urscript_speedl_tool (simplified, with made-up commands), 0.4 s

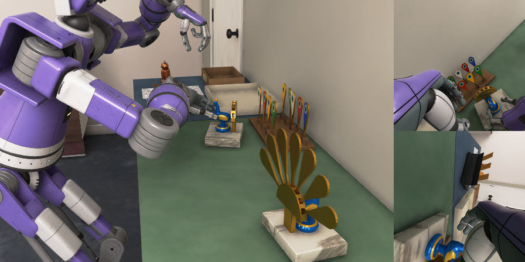R 40 456 1334, 83 52 21, -28 5 96, 58, tips 15 11 124, 20 84 125, 3 85 126, -13 77 122. L -11 246 1403, 0 100 0, -99 0 11, 22, tips 15 -28 124, 24 -65 125, 6 -65 125, -10 -40 66. Base. Camera 1371, -1 36 93, 100 2 0

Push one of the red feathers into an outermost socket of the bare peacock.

right: speedl(in_tool([0.000, -0.002, -0.050, 0.00, 0.00, 0.00]), a=5)
right: rq_move(90)
right: set_thumb([0.004, 0.014, 0.001])
right: set_index([0.001, -0.014, 0.005])
right: set_middle([0.000, -0.009, 0.000])
right: set_ring([0.000, 0.014, 0.000])
left: speedl(in_tool([0.000, 0.000, 0.000, 0.00, 0.00, 0.00]), a=5)
left: rq_move(195)
left: set_thumb([0.000, 0.000, 0.000])
left: set_index([0.000, 0.000, 0.000])
left: set_middle([0.000, 0.000, 0.000])
left: set_ring([0.000, 0.000, 0.000])
set_base([0.000, 0.000, 0.000])
